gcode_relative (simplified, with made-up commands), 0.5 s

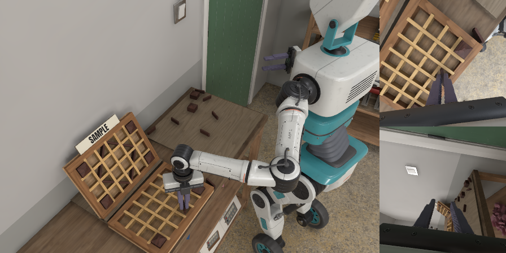R 420 -86 195, 42 91 0, 1 0 -100, 45. L 115 665 57, 0 -1 -100, -46 -89 0, 8. Base. Camera -425 1073 1070, 57 -46 -68, -63 -78 0

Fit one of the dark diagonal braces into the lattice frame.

T2 G91 G1 X0.5 Y0.2 Z-12.1 A0.0 B0.0 C0.0 S0.0
